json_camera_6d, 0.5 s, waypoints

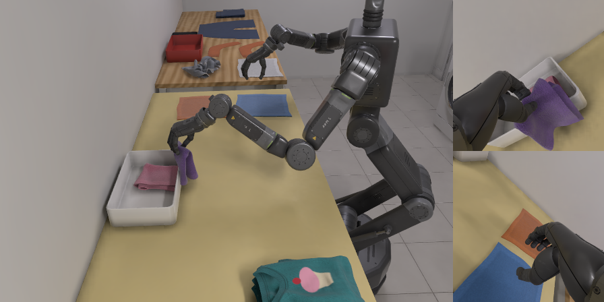R 128 -348 1754, -6 85 52, -99 1 -13, 51, tips 15 14 124, 21 79 126, 4 80 125, -12 80 122, -28 82 109. L -163 -9 1309, -21 83 51, 98 17 13, 2, tips 21 -42 122, 19 -61 127, 5 -56 126, -13 -51 122, -27 -51 110. Base. Camera 823, -3 -85 -53
{"right": {"position": [0.128, -0.348, 1.754], "rotation": [0.116, 0.525, -0.843, -0.992, 0.013, -0.129], "gripper": 0.051, "thumb": [0.015, 0.014, 0.124], "index": [0.021, 0.079, 0.126], "middle": [0.004, 0.080, 0.125], "ring": [-0.012, 0.080, 0.122], "little": [-0.028, 0.082, 0.109]}, "left": {"position": [-0.163, -0.009, 1.309], "rotation": [-0.026, -0.528, 0.849, 0.977, 0.167, 0.134], "gripper": 0.002, "thumb": [0.021, -0.042, 0.122], "index": [0.019, -0.061, 0.127], "middle": [0.005, -0.056, 0.126], "ring": [-0.013, -0.051, 0.122], "little": [-0.027, -0.051, 0.110]}, "base": [0.000, 0.000, 0.000]}

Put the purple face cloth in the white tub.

{"right": {"position": [0.128, -0.348, 1.753], "rotation": [0.111, 0.524, -0.845, -0.992, 0.006, -0.127], "gripper": 0.051, "thumb": [0.015, 0.014, 0.124], "index": [0.021, 0.079, 0.126], "middle": [0.004, 0.080, 0.125], "ring": [-0.012, 0.080, 0.122], "little": [-0.028, 0.081, 0.109]}, "left": {"position": [-0.226, 0.011, 1.320], "rotation": [-0.027, -0.528, 0.849, 0.977, 0.166, 0.134], "gripper": 0.000, "thumb": [0.020, -0.071, 0.106], "index": [0.020, -0.036, 0.115], "middle": [0.005, -0.045, 0.120], "ring": [-0.013, -0.050, 0.121], "little": [-0.027, -0.051, 0.110]}, "base": [0.000, 0.000, 0.000]}
